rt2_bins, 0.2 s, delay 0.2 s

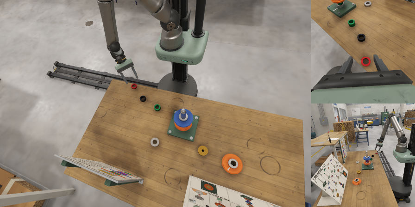R 364 -174 853, 47 50 -73, 73 -68 0, 64. Base. Camera 801 280 1632, -36 -28 -89, -33 93 -16

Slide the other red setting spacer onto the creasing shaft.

0 128 127 128 128 128 127 108 128 128 128
